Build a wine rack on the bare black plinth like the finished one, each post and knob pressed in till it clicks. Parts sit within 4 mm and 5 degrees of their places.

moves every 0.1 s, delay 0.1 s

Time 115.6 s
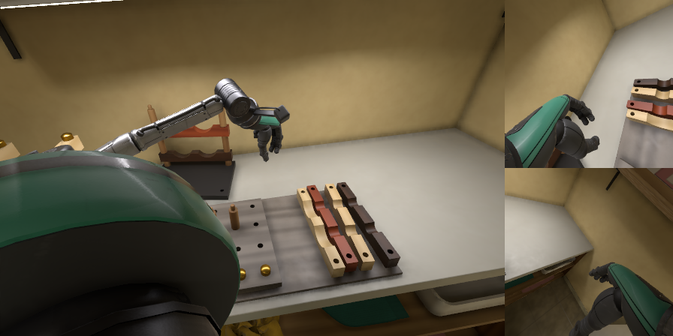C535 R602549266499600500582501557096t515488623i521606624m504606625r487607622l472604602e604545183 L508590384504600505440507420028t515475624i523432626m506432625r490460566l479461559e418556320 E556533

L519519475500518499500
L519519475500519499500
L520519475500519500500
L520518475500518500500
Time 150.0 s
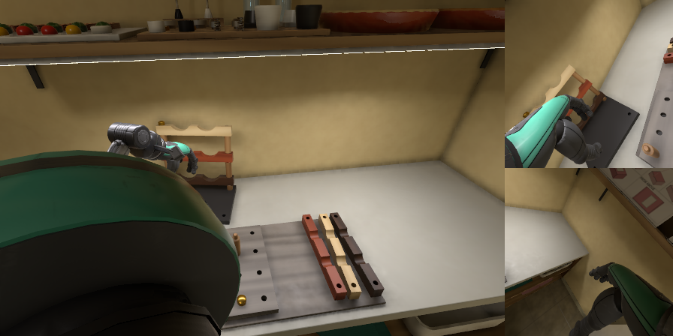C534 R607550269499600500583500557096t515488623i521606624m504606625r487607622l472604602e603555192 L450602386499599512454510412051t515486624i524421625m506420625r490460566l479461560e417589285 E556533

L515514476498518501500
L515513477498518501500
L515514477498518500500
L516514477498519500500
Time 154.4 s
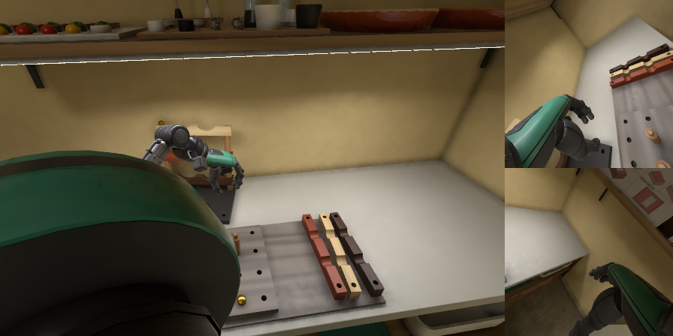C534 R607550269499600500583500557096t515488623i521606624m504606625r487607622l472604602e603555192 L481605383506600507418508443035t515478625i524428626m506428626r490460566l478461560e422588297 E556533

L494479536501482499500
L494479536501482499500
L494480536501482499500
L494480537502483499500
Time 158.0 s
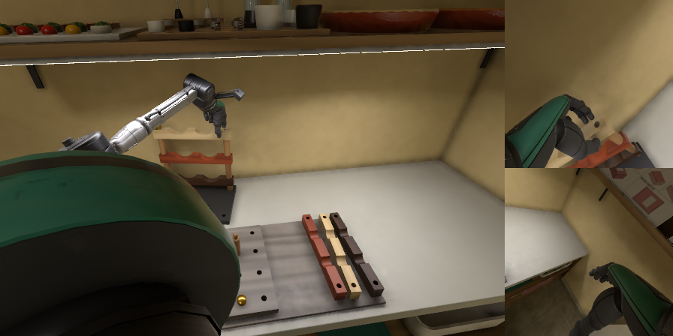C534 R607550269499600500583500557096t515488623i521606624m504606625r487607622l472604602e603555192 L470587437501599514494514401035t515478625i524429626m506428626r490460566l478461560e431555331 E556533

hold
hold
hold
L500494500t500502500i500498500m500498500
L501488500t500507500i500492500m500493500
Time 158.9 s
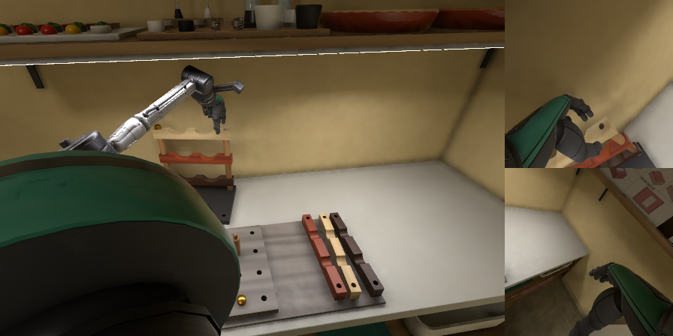C534 R607550269499600500583500557096t515488623i521606624m504606625r487607622l472604602e603555192 L470581436501599514494514401049t515485625i524421626m506421626r490460566l478461560e431555330 E556533

L504498469500511501500
L506500461499515501500
L506508460499517502500
L506515462499518502500e490525477
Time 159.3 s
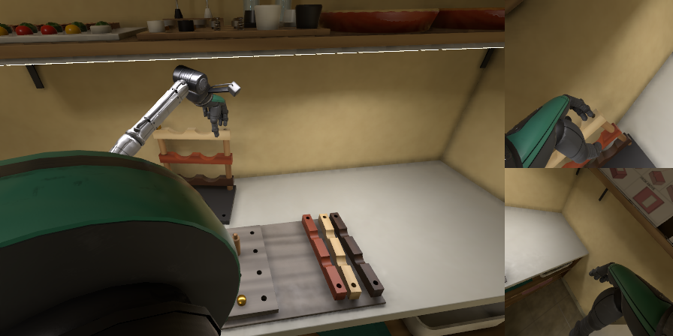C534 R608550269499600500583500556096t515488623i521606624m504606625r487607622l472604602e603555192 L473580421503599513474514404050t515485625i524421626m506421626r490460566l478461560e427570322 E556533

L506520463498519501500e490522476
L506522463498519501500
L507523463498519501500
L507523463499519502500
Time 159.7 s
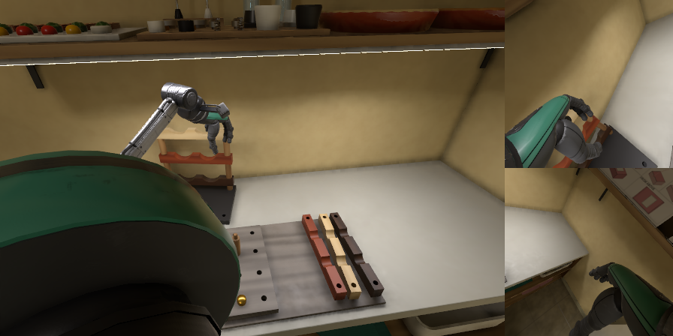C534 R607550269499600500583500557096t515488623i521606624m504606625r487607622l472604602e603555192 L475588407504599512452512413050t515485625i524421626m506421626r490460566l478461560e424577313 E556533

L507523463499519502500
L508523462498519501500
L508523463498519501500
L507523463498519501500
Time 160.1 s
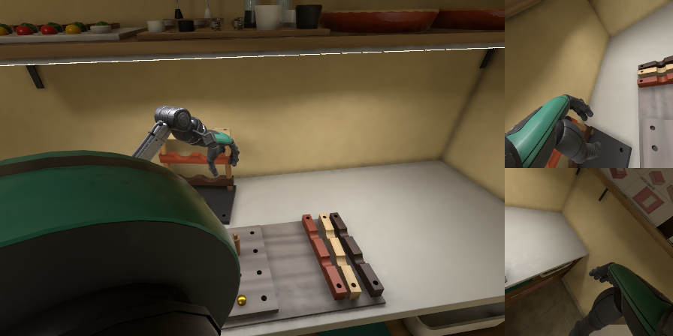C534 R607550269499600500583500557096t515488623i521606624m504606625r487607622l472604602e603555192 L478598391505599510429510430050t515485625i524421626m506421626r490460566l478461560e422584303 E556533

L507523463498519501500
L507523464498519501500e493504479
L507523464498518501500
L507523463499518501500
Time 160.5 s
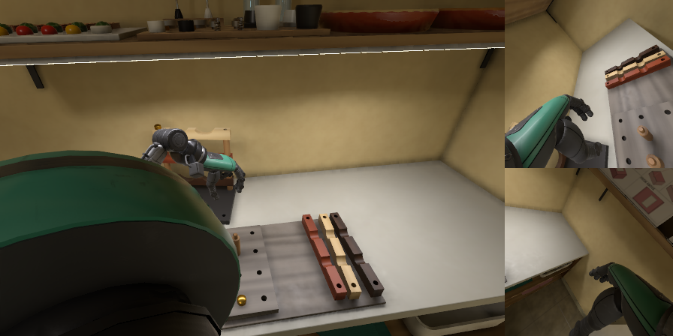C534 R607550269499600500583500557096t515488623i521606624m504606625r487607622l472604602e603555192 L481608375505600507412508453050t515485625i524421626m506421626r490460566l478461560e419588293 E556533

L507522463499519501500
L508522463498519502500
L507522464498518502500
L507522464499518501500
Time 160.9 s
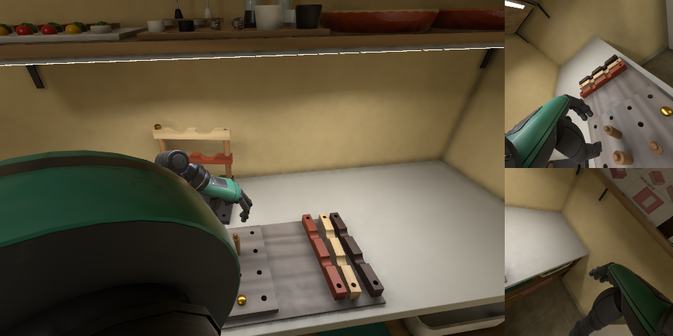C534 R607550269499600500583500556096t515488623i521606624m504606625r487607622l472604602e603555192 L485619356504600504402505482050t515485625i524421626m506421626r490460566l478461560e417589282 E556533

L507522464499519501500
L507522464498519501500
L507522464498518501500
L507522464499518501500
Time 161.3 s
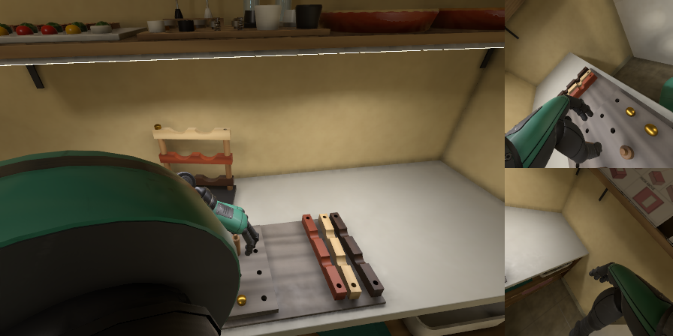C534 R607550269499600500583500557096t515488623i521606624m504606625r487607622l472604602e603555192 L488627342504600502400503507050t515485625i524421626m506421626r490460566l478461560e416588278 E556533

L507520466499517501500
L506518470499515501500
L504516479499511501500
L502513487499507501500
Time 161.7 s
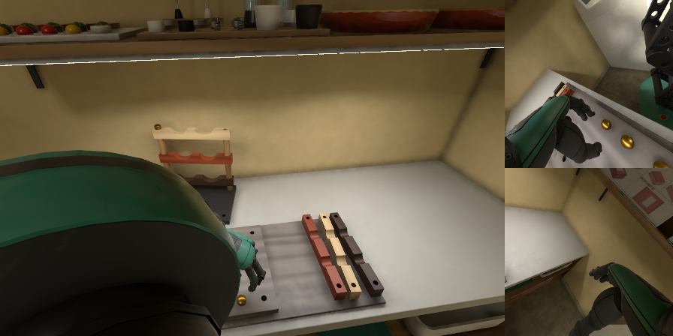C534 R607550269499600500583500557096t515488623i521606624m504606625r487607622l472604602e603555192 L491637326502600500406502534050t515485625i524421626m506421626r490460566l479461560e414587275 E556533

L501507494
hold
L500500500
hold
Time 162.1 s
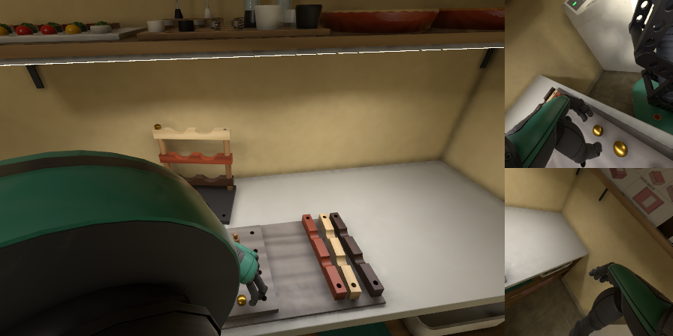C534 R607550269499600500583500557096t515488623i521606624m504606625r487607622l472604602e603555192 L492640324501600500407501538050t515485625i524421626m506421626r490460566l478461560e414587275 E556533

L500501500t500495500i500503500m500503500
L501507500499500499500t500490500i500509500m500509500
L501513499499500498500t500495500i500506500m500506500
L501514500t500494499i500503499m500503499r500500499l500500499
L500511500t500499500i500503500m500503500
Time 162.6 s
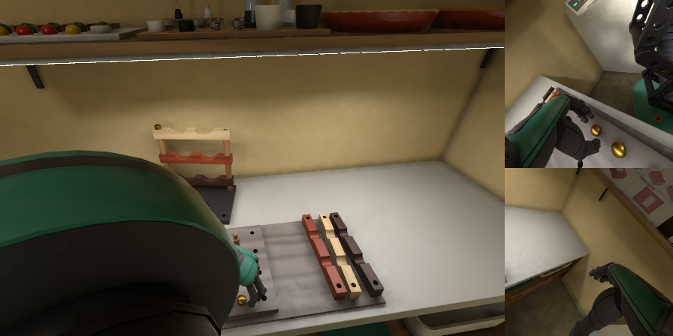C534 R607550269499600500583500557096t515488623i521606624m504606625r487607622l472604602e603555192 L492643323503600499407503538036t515478625i524428626m506428626r490460566l478461560e415588274 E556533

L500505500t500496500i500506500m500505500
Li500505500l501500500
Li500502499m500502499
Lt501490498i500504499m500505499r500500498l500500499
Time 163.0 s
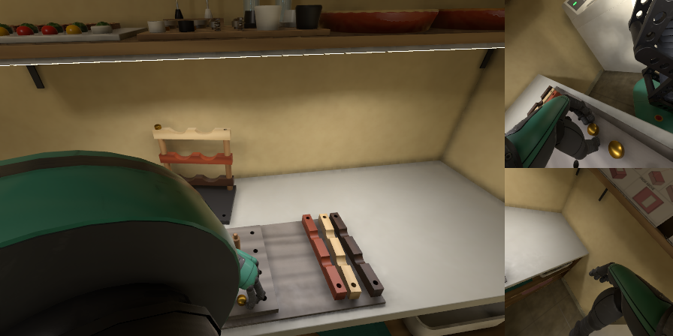C534 R607550269499600500583500557096t515488623i521606624m504606625r487607622l472604602e603555192 L492646324503600499407503538029t515476625i524432626m506432625r490460566l478461559e415589275 E556533

Lt501488497i499505499m500505498r500500497l500500497
Lt501484496i499507499m500506498r500500497l501500497
L501500500t501487496i499506498m500505498r500500497l501499497
Li499506499m500505499r500500497
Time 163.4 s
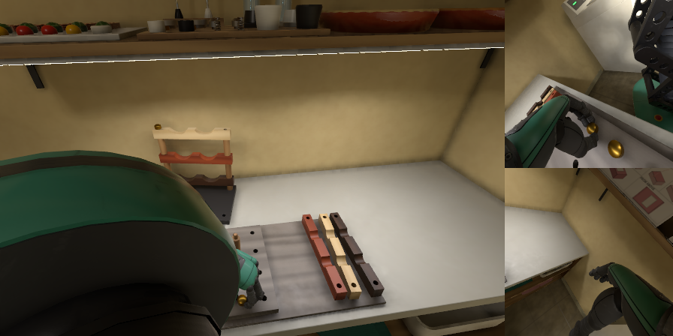C534 R607550269499600500583500557096t515488623i521606624m504606625r487607622l472604602e603555192 L492646323503600499407503538017t516468623i523436625m506437624r490460563l479461557e415588274 E556533

Li499506498l500500498
L500499500t501488497i499507499r500500497l500500498
L500498500i500507498m499505498l500500498
L500494500t501487497r500499497l500499498
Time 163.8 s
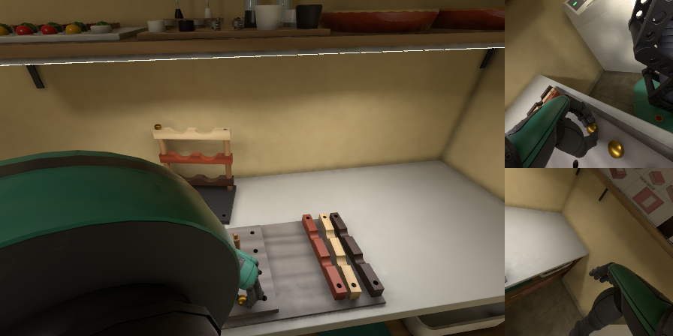C534 R608550269499600500583500556096t515488623i521606624m504606625r487607622l472604602e603555192 L492646323503600499407503538016t516468623i523437625m506438624r490460560l479460554e415589274 E556533

L500489500t501487496i499508498m500507498l500499498
L500483500
L500479503500499500500
L498476515500494500500t501487496i499509497r499499499l500499499
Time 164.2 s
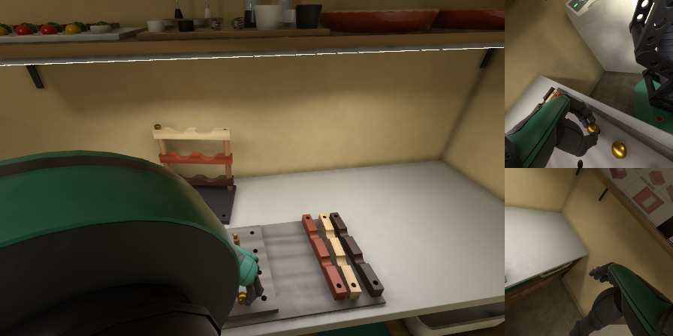C534 R607550269499600500583500557096t515488623i521606624m504606625r487607622l472604602e603555192 L492641323503600499407503538015t516467623i524437625m506438624r490459557l478459552e414588274 E556533

L495473528500490499500
L494470537500487499500
L494469542500485499500t501486496r500498499
L493469543500485499500
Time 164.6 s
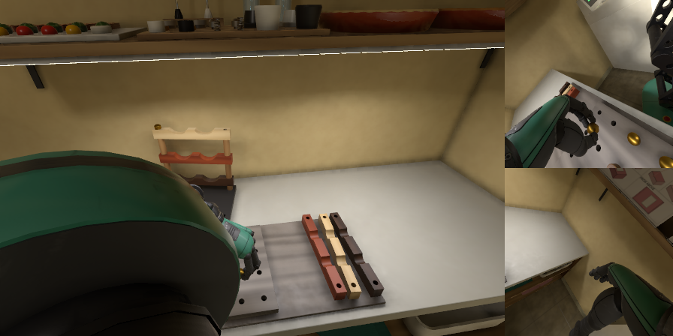C534 R607550269499600500582500557096t515488623i521606624m504606625r487607622l472604602e603555192 L490628337504600499403505522015t516468623i524438625m506438624r490458556l478458551e415588281 E556533

L493470543501485499500
L493471544501484499500
L493473545501483499500
L493474546501482499500
